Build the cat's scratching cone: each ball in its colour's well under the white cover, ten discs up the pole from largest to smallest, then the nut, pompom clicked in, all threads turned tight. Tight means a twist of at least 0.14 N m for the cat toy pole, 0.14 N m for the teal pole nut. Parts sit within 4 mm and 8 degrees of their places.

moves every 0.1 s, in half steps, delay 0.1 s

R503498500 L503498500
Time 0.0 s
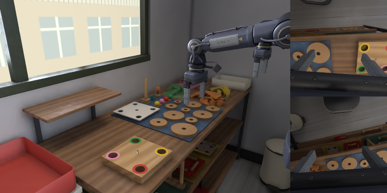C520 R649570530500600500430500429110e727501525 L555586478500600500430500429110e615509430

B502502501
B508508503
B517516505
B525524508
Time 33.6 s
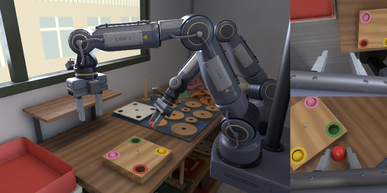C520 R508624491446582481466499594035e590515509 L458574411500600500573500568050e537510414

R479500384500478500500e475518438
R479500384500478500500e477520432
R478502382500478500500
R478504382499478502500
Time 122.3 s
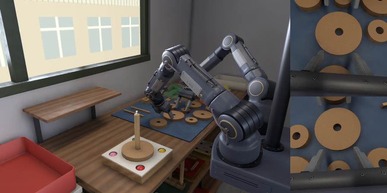C520 R558639577460582459429500570069e625534567 L534639552540582541571500430069e533539474

R501498496 L498498499
R500498494
hold
R498498496 L500498497
hold
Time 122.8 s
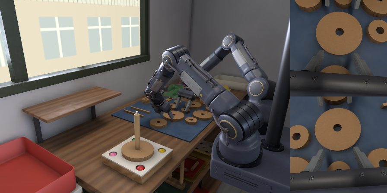C520 R558639577460582459429500570069e625534567 L534639552540582541571500430069e533539474

R500498497
R500504497 L500504497
R500518497 L500518497
R498528499 L500528497
R500528497 L500528497
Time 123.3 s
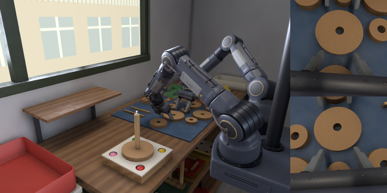C520 R558641577460582459429500570069e624535567 L534641552540582541571500430069e533540474

R497518495 L502518501
R492508488 L510508506
R489500485 L515500510
hold
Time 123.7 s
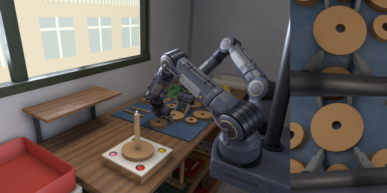C520 R557645576460582459429500570069e623538569 L534645553540582541571500430069e532543476

hold
hold
R494478489e505492497 L507478501
R492458485 L504456495
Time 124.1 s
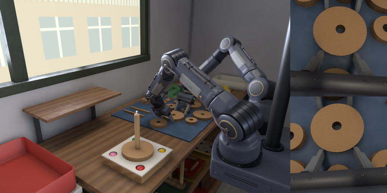C520 R557645576460582460429500570069e623538569 L535645554539583540572500430069e533543476

R482440466 L495438475501500498500
R472434444499496502500 L487436451501498498500
R461426423499494502500 L476428431501496498500
R456422414499494502500 L472422420
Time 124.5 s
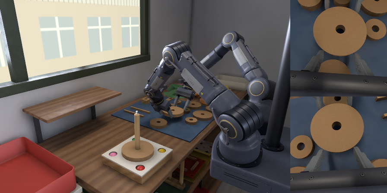C520 R553633569460582459428500570069e624531564 L532633547539583541573500431069e533535470

R456422408499494502500 L470422416501496498500
R454420407499492502500 L470422413501496498500
R456422408 L470424416500496497500
R456424408499494502500 L470424416500496497500
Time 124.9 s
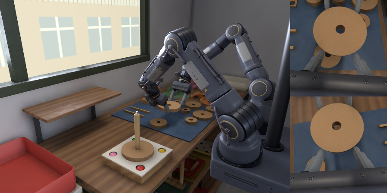C520 R545618553462582458426500567069e623520554 L524618530537582543575501434069e534521454

R454424404499492502500 L469424411
R452426403499492502500 L467428410501496498500
R450430403499494502500 L464432410501496498500
R450434403497494500500 L464436410500496497500
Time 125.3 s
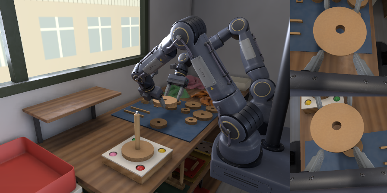C520 R536604535464583457423500564069e622513545 L516603511535582544577501437069e537512438

R449436400497492500500 L463440409500496497500
R448440399497492503500 L463442406501496498500
R445444396497492503500 L460446403501496498500
R443448395e461500471 L458450402501496498500
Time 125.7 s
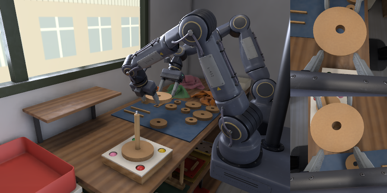C520 R526592517465583455421500561069e618510537 L507592492534582545580500440069e541507424

R443454395499494502500 L457456404501496498500
R443460395499494502500 L457460404501496498500
R442466391499492502500 L455468400501496498500
R443474389 L456478398501496498500
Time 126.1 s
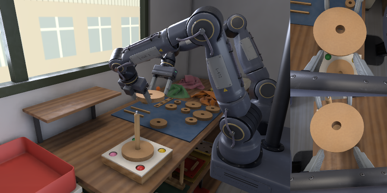C520 R515583497467583454419500559070e610510530 L497583472532582547582500443069e544506414

R444492387497494503500 L458494397501496498500
R449508391497494503500 L462510400501496498500
R458520405497494503500 L470522416
R470520428 L479524439500498497500
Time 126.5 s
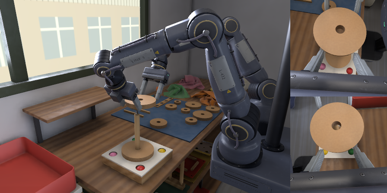C520 R504584476469583453417500555070e597513521 L487583450531582548584500446069e542507410

R484510457497496503500 L492514469
L502504491500500500500
hold
hold
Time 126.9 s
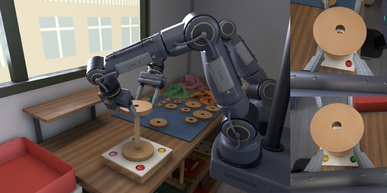C520 R501586470469582452416500554070e592515516 L484586444530582548585500447069e539508409

R502514494 L509514508
R502530494 L509532508
R502542494 L511544509
R501550496 L509552508
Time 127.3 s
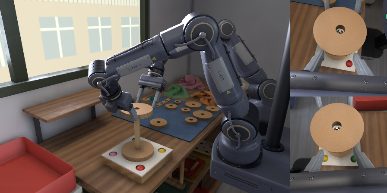C520 R501590470469582452416500554070e591516517 L484590444530583548585500447069e539509410

R502572494 L509574508
R501596493 L508596507
R501610493e454548516 L508612507
R500612494e453554517 L508614507
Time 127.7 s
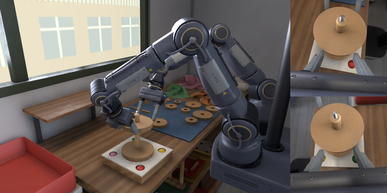C520 R501607470469582452416500554069e586520518 L484606444530582548585500447069e533512412

R501604493e453554514 L510608506
R501590493e460550510 L509592505
R501564493e469540508 L509566505
R500542494e479530506 L509542508
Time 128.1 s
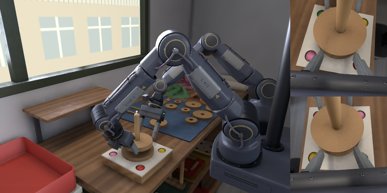C520 R501627470469582452416500554069e578530521 L484627444530582548585500447069e522520415

R500516494e489516504 L508516507
L509506508
hold
hold
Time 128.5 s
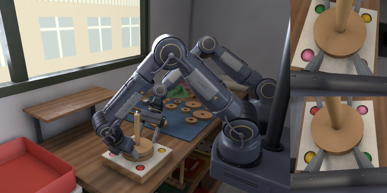C520 R501631470469582452416500554070e576533522 L485631444530583548585500447069e519523415

R504496501 L503498500
R509494508 L498496493
R512484516 L493482483
R514472520 L494468479
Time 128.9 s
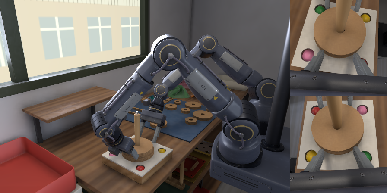C520 R502631471469582452416500554069e576533523 L484631443531582548584500446069e519524415

R522472527 L516460482
R532482533500502500494 L540460485500500500495
R546490548 L570452484500502500500
R559494560500504500500 L588446484
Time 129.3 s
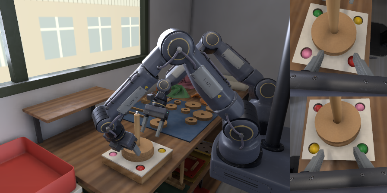C520 R507626477469582452416500554069e581529527 L488623439531582548584500446069e524519412

R565496568500504500500 L599448493500502500500
R570498572500504500500 L603454507
R567498572500504500500 L597468535500504497500
R566496571500504500500 L589478559501506498500
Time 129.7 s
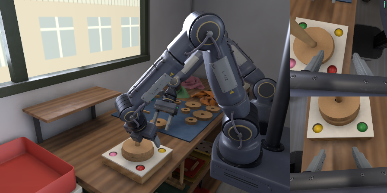C520 R520626491467582453418499557063e592524537 L508613439531582548584500446064e541508406

R568496571500504497500e566488549 L582488577500506500500
R570496569500504497500e567490545 L576494583500506500500
R568496571500504500500 L570500587500506500500
R567494569500504500500 L564502591500506500500
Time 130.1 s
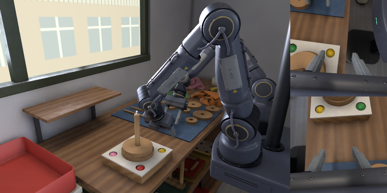C520 R534625505466582454419500559063e605522547 L524611455533582546581500442064e550504404

R568494571500504500500 L562506597500504500500
R568494571500504500500 L559506597500504500500
R568496571500504500500 L556508597501504498500
R567494569500504500500 L553510597501506498500
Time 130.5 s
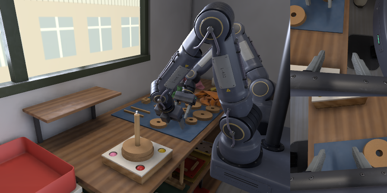C520 R547624520464582455421499562063e620519552 L536613474535582545579500439064e549504409

R567494569501506498500 L552512599502506501500
R568494571 L552512601502504501500
R568496568498504499500 L549512599503504500500e487512582
R568498571498504499500 L549514602501504498500e489516589
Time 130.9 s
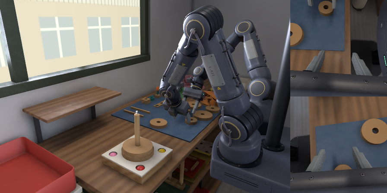C520 R561623534463582457423500564063e634517553 L547615494537582544577499436064e544505422

R567498569500504500500 L549516599500504500500
R568500568500504500500 L549516599502504501500
R568502568500506500500 L549518599502504501500
R567506569e537506503 L549518599503504500500
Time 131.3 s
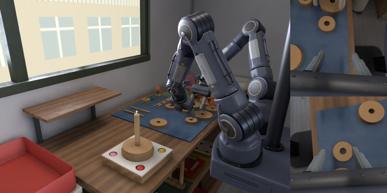C520 R575623549461582457426500567063e644516553 L557619515538582542575500433064e543509440

R565510568501504498500 L550520597503504500500
R565514568501504498500 L549522596502504501500
R564522567 L549528596500504500500
R562534562500502500500 L549534593500504500500
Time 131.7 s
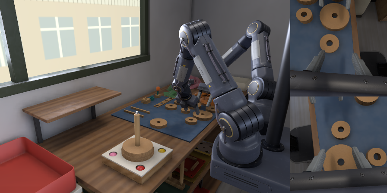C520 R588625563460582459428500569063e651518553 L568624535539582541572500431064e546515457

R556546557500502500500 L547546583
R549554551 L543556569
R538548539 L535556552503500500500
R529536528 L525546538
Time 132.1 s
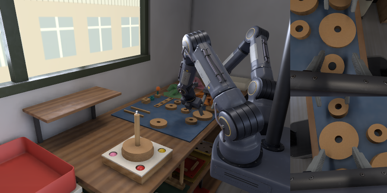C520 R599635575460582459428500570063e653524560 L577634551540582540571499430064e552525474

R515518513 L513524519
R507506504 L503508505
L500500497
hold
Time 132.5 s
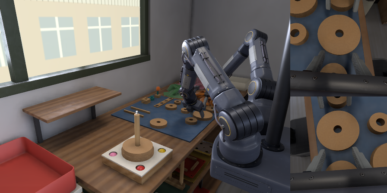C520 R602639578460582459428500570063e654528563 L580639555540582541571500430064e553531480

R500500497 L500502497
R497512497 L500514497
R497526497 L500526497
R498528499 L498528499
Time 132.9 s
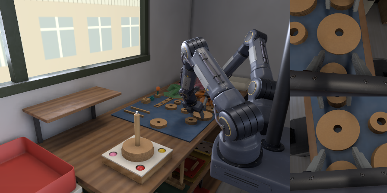C520 R602641578460582459428500570063e654529564 L580641555540582541571500430064e552532481

R500520497 L500520500
R495510490 L507512504
R489504485 L513504509
R491498486
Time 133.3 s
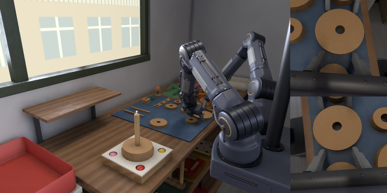C520 R601645577460582459429500570063e653532566 L581645556540582541571500430064e551535483

hold
R494498492 L506496502
hold
hold
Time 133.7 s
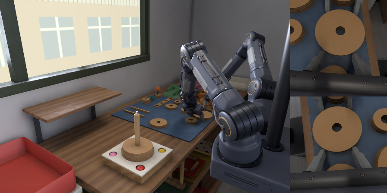C520 R601645577460582460429500570063e653531566 L581645556540582541572500430064e552535483

R495498490 L507498501
R495488490 L507488501
R494468489 L506468500
R486448483e505470476 L499446492
R474432469e503460466 L487430478501500498500
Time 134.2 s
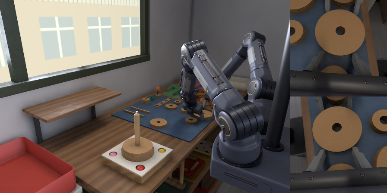C520 R601642577460583460429500570063e653530565 L581643556540582541572500430064e553534482

R462420456499498502500 L475420465501498498500
R453412448499496502500 L467412455501496498500
R445412441499494502500 L461410450
R442414436 L457412443501496498500
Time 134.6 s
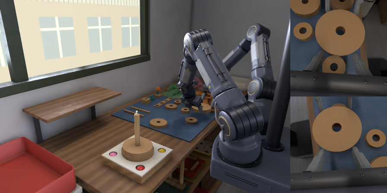C520 R595627571461583460428500569063e653520556 L575628550539582541573500431064e553522472

R439420430496496502500 L453422438
R434430426496494502500 L449430434501496498500
R428438421 L444438430
R428444416499496502500 L441444425500496497500
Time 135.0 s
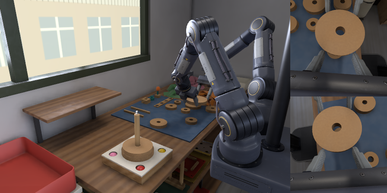C520 R583612559462583458426500567063e651512545 L564612537538582543575500434064e552511455

R425446413497496503500 L439448420
R425452413497494503500 L439454420501496498500
R423456412497494503500 L437456421500496500500
R423458409499494502500 L438460419500496500500
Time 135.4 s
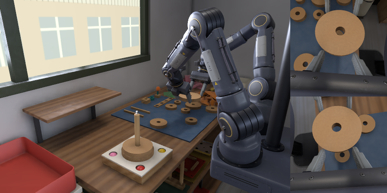C520 R569602544463583457424500565064e649508540 L551601522537582544577500436064e551505438

R425460410 L438462419501496498500
R425464410499496502500e463504512 L438464419
R422466410497494503500e456508514 L435466419500496497500
R422466410497494503500 L437468421
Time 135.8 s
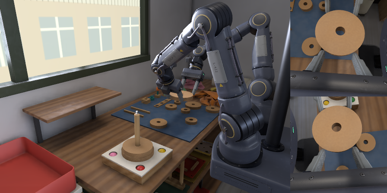C520 R554594527465583457422500563064e643508540 L536594505535582545578500438064e551502423

R425468410 L438472419501496498500
R423466409497496503500 L436470418501496498500
R425470410497494503500 L437472421501496498500
R422472410 L435474419500496500500
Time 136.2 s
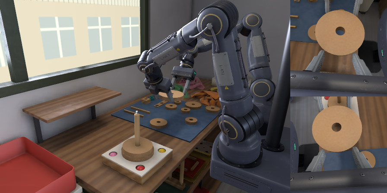C520 R539588511466583455420500560064e631509541 L522588488534582546580500440064e552502414

R423474409499496502500 L435476419501496498500
R423476409499494502500 L435478419501496498500
R423480409e413520477 L435482419501496498500
R422484407497494503500 L435486419501496498500
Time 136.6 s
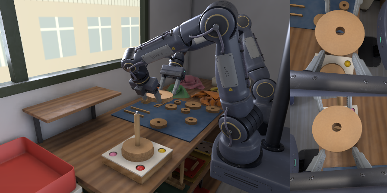C520 R524583494468583454418500558064e616511537 L507583471533582547582500443064e551503410

R422494410 L435498419501496498500
R423508412497496503500 L435512422501496498500
R431518421497496503500 L443520432
R443518434497496503500 L454520446500498500500
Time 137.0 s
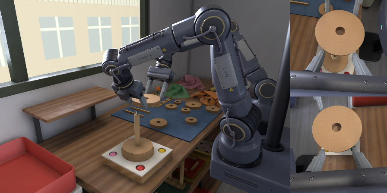C520 R508583478469583453417500555064e599516530 L492582454531582548584500445064e546505411

R464512456 L474514466500498500500
R484504476 L494506489
hold
hold
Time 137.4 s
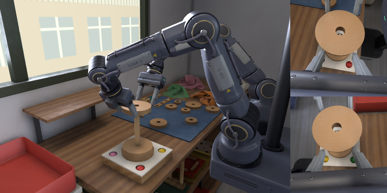C520 R500586469470583452416501554064e590520524 L485586445530582548584500446064e540508412

R501510496 L509514508
R501526496 L511528509
R501538496 L511538509
R501542496 L509544508
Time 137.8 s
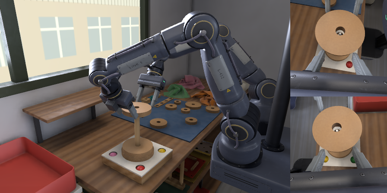C520 R500589469470582452416500554064e589520525 L485589445530583548585500447064e539508412

R501562493 L510566506
R501584493 L509586505
R500600494e464542511 L509600508
R500604494e460550513 L509604508
